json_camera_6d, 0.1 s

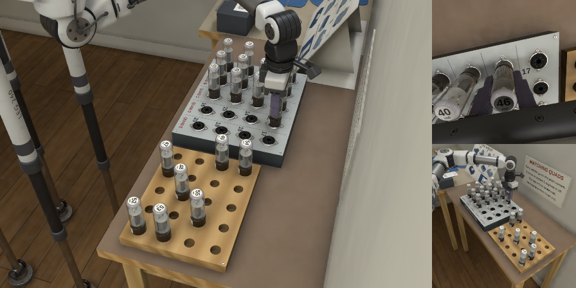R 152 -94 1194, 3 72 69, -29 67 -69, 29. Base. Camera 861, -1 -72 -69
{"arm": {"position": [0.152, -0.094, 1.194], "rotation": [0.957, 0.181, -0.226, -0.288, 0.667, -0.687], "gripper": 0.029}, "base": [0.000, 0.000, 0.000]}

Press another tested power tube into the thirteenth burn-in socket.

{"arm": {"position": [0.152, -0.094, 1.194], "rotation": [0.957, 0.182, -0.226, -0.289, 0.668, -0.686], "gripper": 0.042}, "base": [0.000, 0.000, 0.000]}
